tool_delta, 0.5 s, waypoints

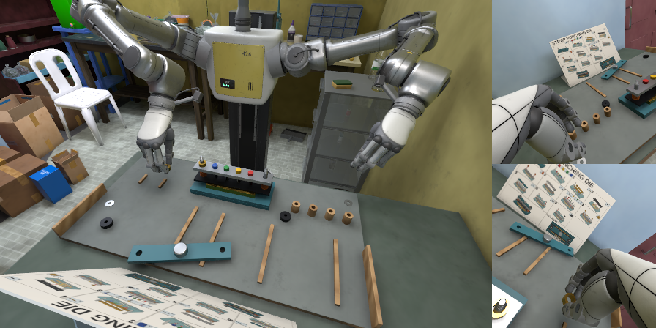R -213 403 493, 0 100 0, -27 0 -96, 13, tips 16 35 135, 26 66 135, 7 64 135, -11 45 62. L 298 365 473, -33 94 9, 42 6 91, 24, tips 15 -31 134, 25 -71 135, 7 -71 135, -11 -43 71. Base. Camera 517, 1 63 78, 100 -2 0

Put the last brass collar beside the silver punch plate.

R608479472500500500487t501509497i499496499m500495498r500501498 L499500500500500500499t500500500m500499500r500500500 B500500500
